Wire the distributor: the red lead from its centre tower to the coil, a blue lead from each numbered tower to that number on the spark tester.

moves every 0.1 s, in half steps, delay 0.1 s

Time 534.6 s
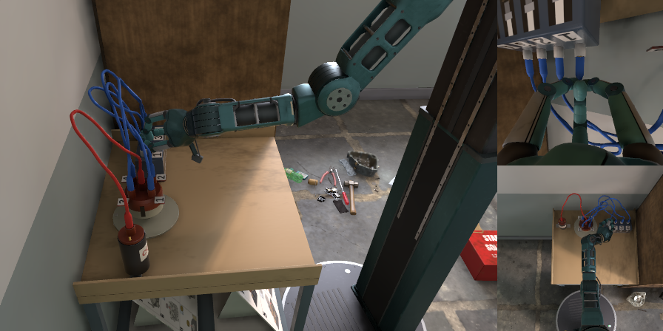C538 R442638458411538525458454422003t500491653i506503649m512493630e549591438

Rt500486499
hold
hold
R502504498
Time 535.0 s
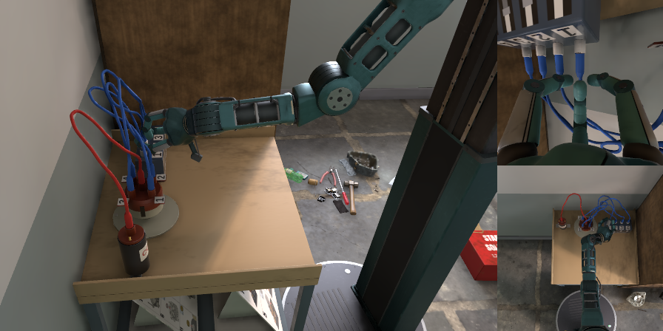C538 R442637458411537525459454422022t500478652i520511652m512493630e549591438

Rt500501500
Rt500499501
hold
hold
hold
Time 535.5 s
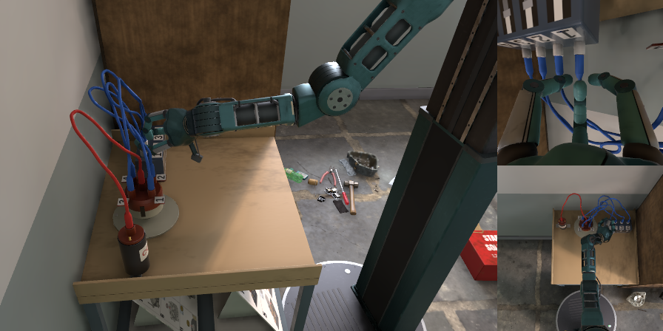C538 R442638458411537525458454422024t500477653i521512653m512493630e549591438

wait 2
R500502500
R502504500
R500502500
hold
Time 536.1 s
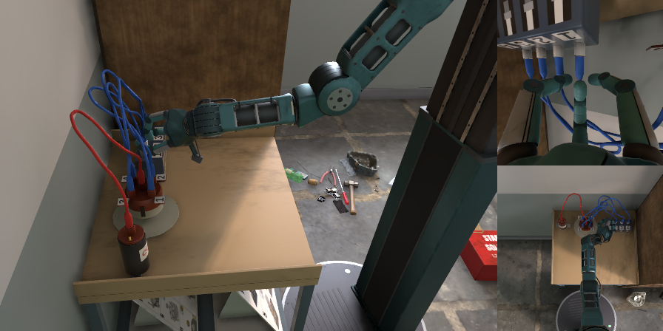C538 R442638458411537525458454422024t500476653i521512653m512493630e549591438

hold
R500504502
R498506502
hold
hold
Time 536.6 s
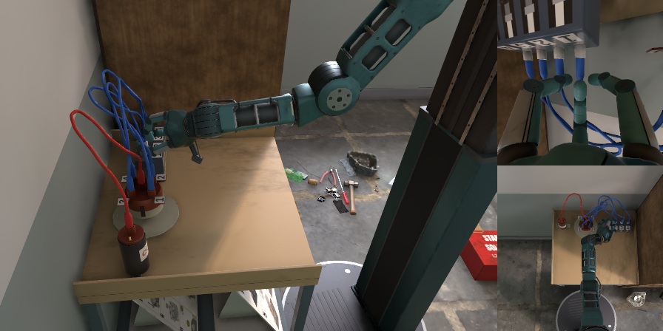C538 R442639458411537525458454422024t500476653i521512653m512493630e549591438

hold
Rt500510500i491495500
Rt500515500i477487490
Ri476486489
Rt500509499i481489488
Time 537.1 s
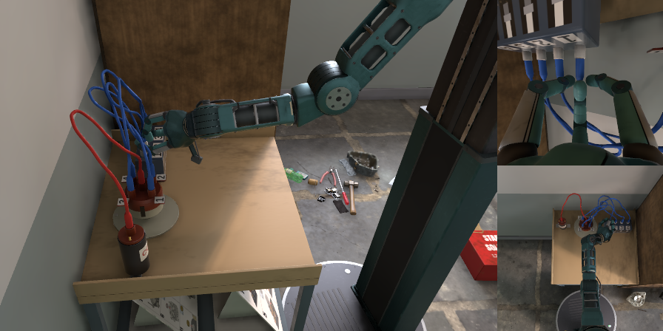C538 R442639458411537525458454422013t500484653i513507652m512493630e548591438

Rt500513496i475486480
Rt500518493
Rt500523490
Rt500526486
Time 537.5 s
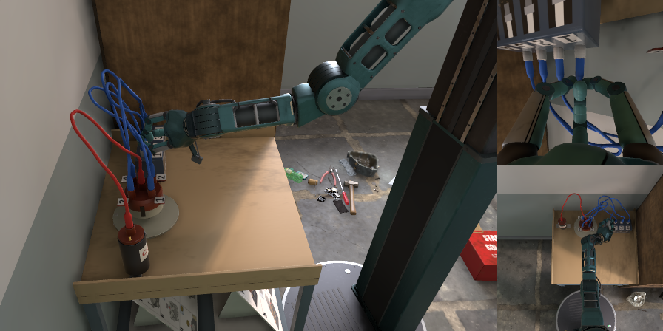C538 R442639458411537525458454422009t500487655i510506651m512493630e548591438

Rt500527483
R498502498t500524482
Rt500523481
Rt500523479i477487480
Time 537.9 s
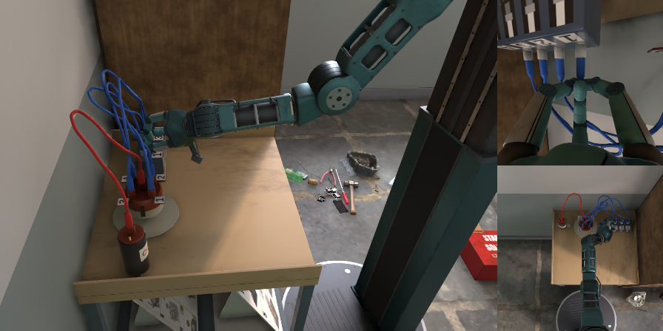C538 R442639458411537526458454422004t500492653i507504649m512493630e548591438

Rt500523479
hold
Rt500524481
Rt500526480
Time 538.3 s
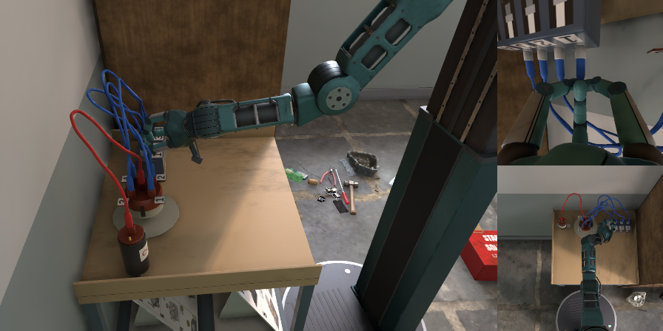C538 R442639458411538526458454422004t500491651i507504646m512493630e548591438

Rt500528479
Rt500529479
hold
Rt500529479
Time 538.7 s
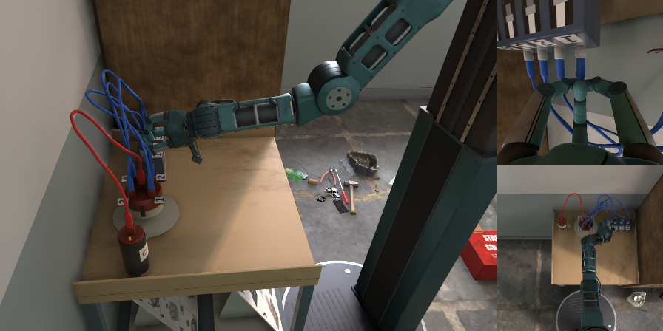C538 R442639458411538526458454422004t500492652i507504646m512493630e548591438

Rt500529480
Rt500528481
R498496498t500527482
R498494498t500525483
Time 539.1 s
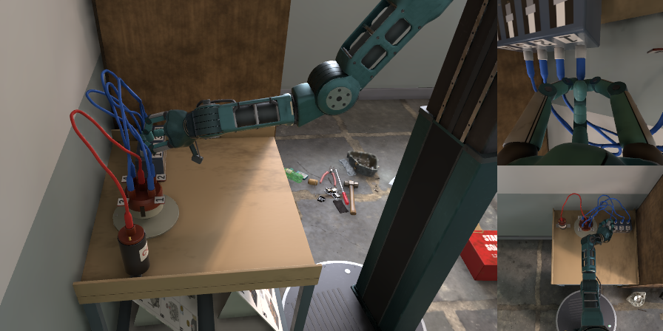C538 R442639458411538526458454422004t500492653i507504647m512493630e548591438

R496494497t500522485
Rt500520487
Rt500518488
R498494498t500516489
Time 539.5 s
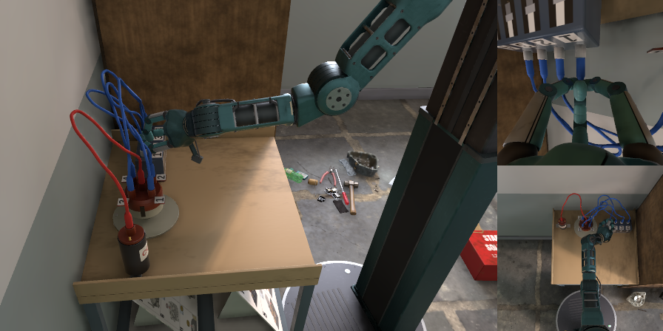C538 R442639458411538526458454422004t500491653i507504647m512493630e549591438

Rt500514490
Rt500513490
R500494500t500512490
R502494500
Rt500513490
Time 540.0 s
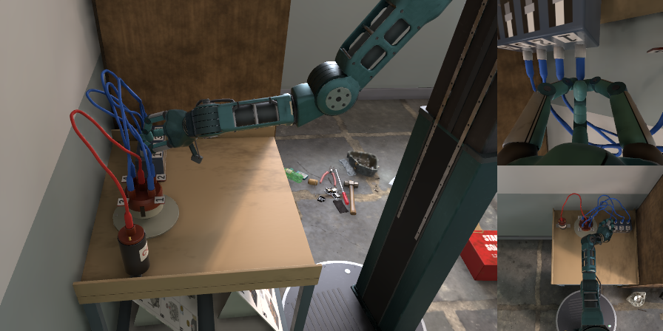C538 R442639458411538525458454422004t500491653i507504647m512493630e549591438

Rt500514489
Rt500515489
Rt500516488
Rt500517488
hold
Rt500518487
Rt500519487
R502498498
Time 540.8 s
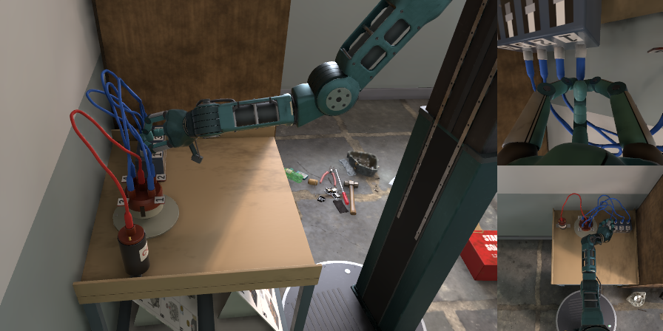C538 R442639458411538525458454422004t500491652i507504646m512493630e549591438

R502502498t500520486
hold
hold
hold
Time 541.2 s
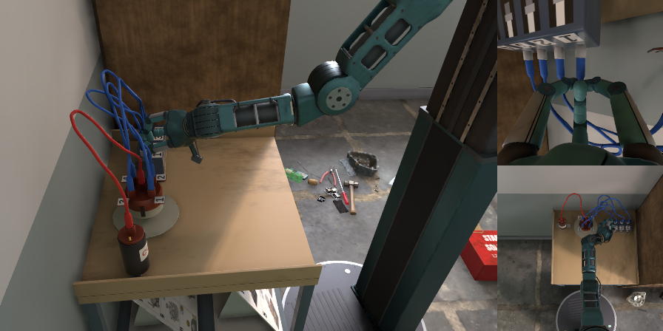C538 R442639458411537525458454422004t500491652i507504646m512493630e549591438

Rt500514489i482490491
Rt500482499i508505504
Rt500477500i512507505
Rt500478500i512507505
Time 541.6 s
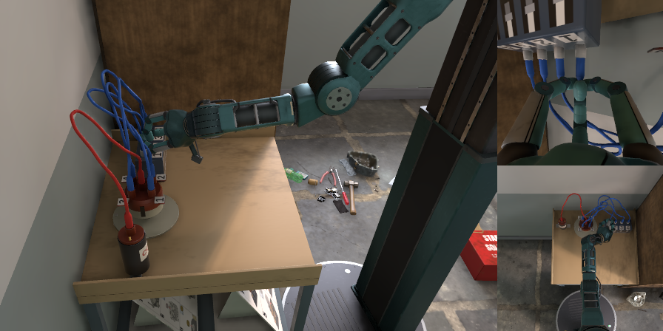C538 R442639458411537525459454422009t500485651i509505648m512493630e549591438

Rt500489497i509505503
Rt500505498
Rt500510499
Rt500510500
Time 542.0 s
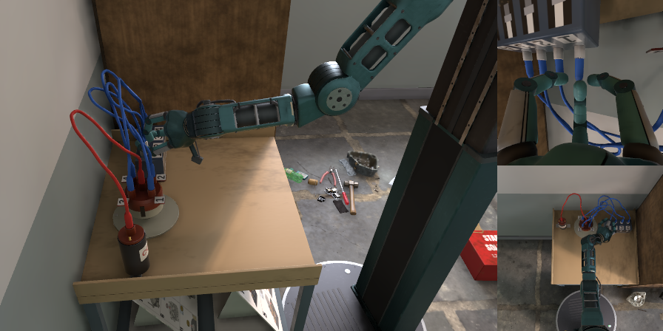C538 R442639458411537525459454422026t500472650i519511652m512493630e549591438

R500500502t500504501
R500500502t500499502
hold
hold
R504498499
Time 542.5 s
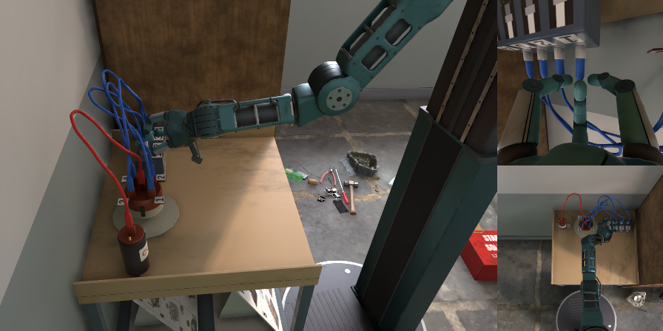C538 R442639458411537525458454422023t500477652i520511652m512493630e549591438

R508496497
R517492494
R525488493
R539482493500500498500
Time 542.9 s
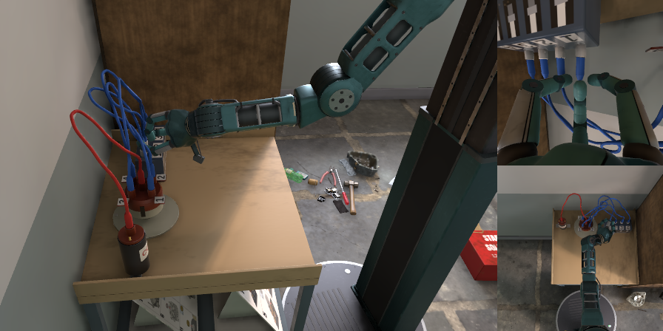C538 R443638458411537525458454422023t500477652i520511652m512493630e551592438

R551478493501500496500
R563474494501498494500
R573474496501496492500
R583472499501492490500
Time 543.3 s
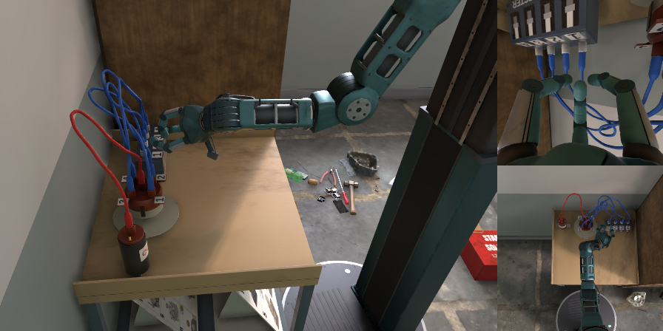C538 R453634456412540525457455421023t500477652i520511652m512493630e561597439

R589472502500490488500
R590474504500490486500
R591476502498488484500
R589478502498486484500
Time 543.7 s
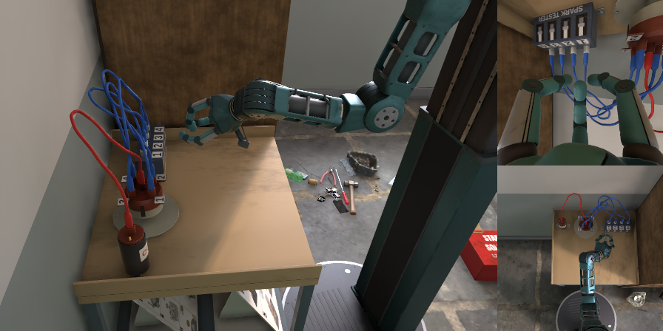C538 R471629456414548520459459419024t500477652i520511652m512493630e578602441

R584480503498486484500
R572484504498488486500
R556488502498490488500
R538492501499492492500
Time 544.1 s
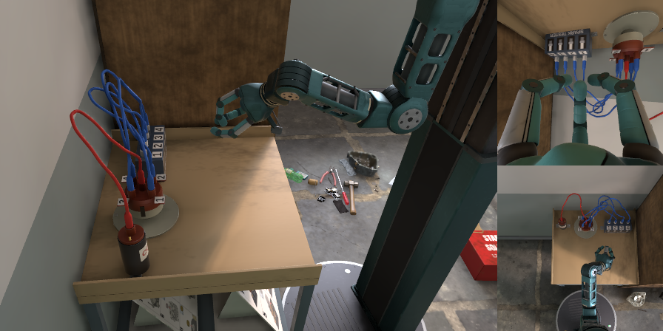C538 R489625456419558511462462416024t500477652i520512652m512493630e591604444

R522496501499496494500
R510498501
hold
hold
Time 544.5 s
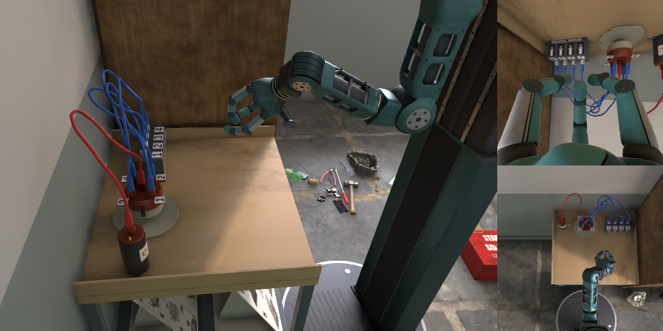C538 R494624456422562507463463415024t500477652i520512652m512493630e595604444

hold
Rt500475500i520512500m489507514
Rt500457501i528516503m476514519
Rt500454500i531518503m476514517
Ri529517499m472516514
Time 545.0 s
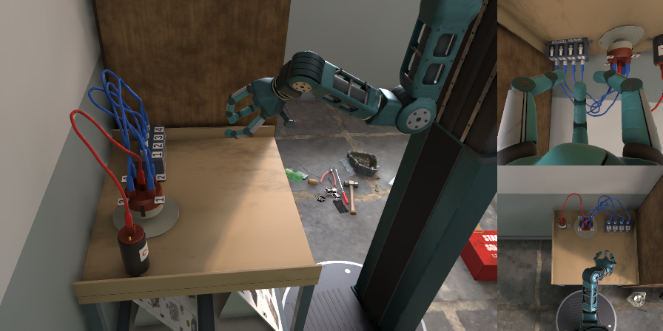C538 R494624456422562507463463415042t500455653i534520654m503498641e595604444

Ri521512497m470517510
Rm469518507
Rm471517502
Rt500499500m473516498
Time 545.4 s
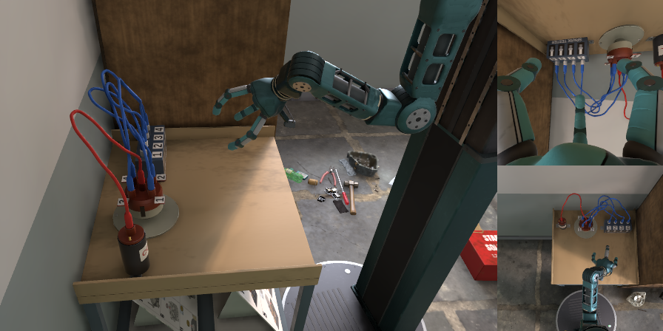C538 R494624456422562507463463415106t500426653i563536653m468519657e595604444

Rm476514495
hold
hold
hold
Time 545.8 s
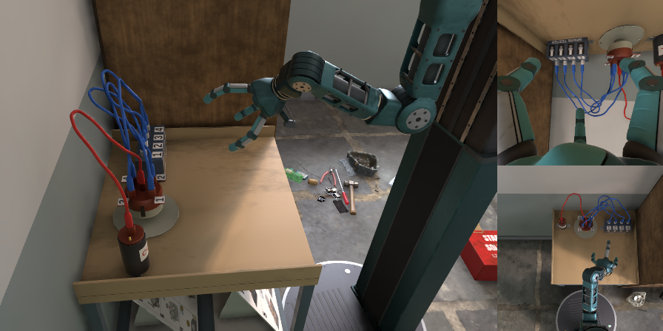C538 R494624456422562507463463415130t500425653i565537652m439535654e595604444

hold
hold
hold
hold
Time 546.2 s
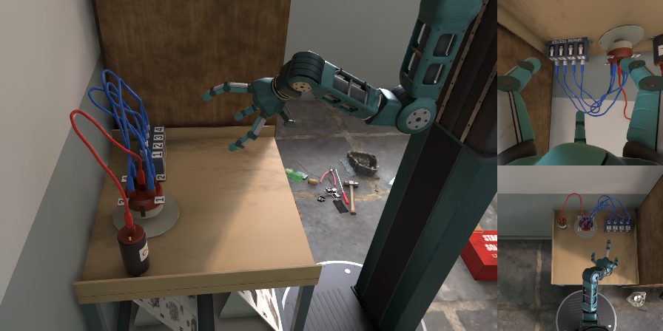C538 R494624456422562507463463415133t500425653i565537652m435537652e595604444

hold
hold
hold
hold
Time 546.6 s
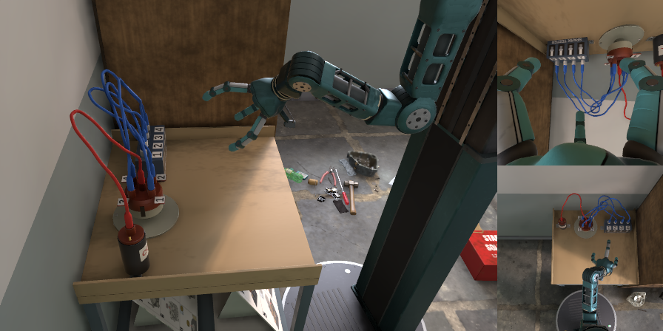C538 R494624456422562507463463415133t500425653i565537652m435537652e595604444

done
